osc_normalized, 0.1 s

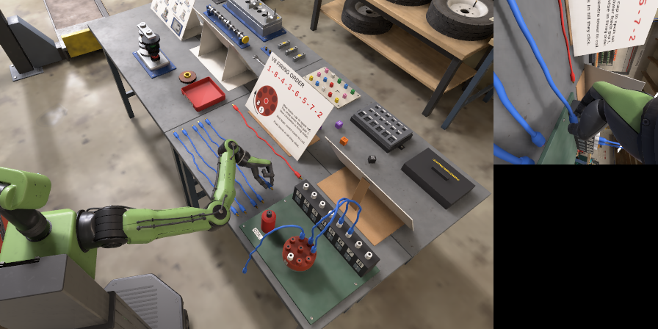R 301 -707 887, -75 -27 -60, 35 -94 -1, 4, tips 15 33 124, 16 59 125, 6 45 63, -10 43 56. Base. Camera -457 -487 2113, 58 -10 -81, -16 -99 0

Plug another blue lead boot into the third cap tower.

[0.003, -0.027, 0.162, 0.035, 0.000, -0.017, 1.00, 0.000, 0.000, 0.000, 0.000, 0.000, 0.000, 0.000, 0.000, 0.000, 0.000, 0.000, 0.000, 0.000, 0.000, 0.000]
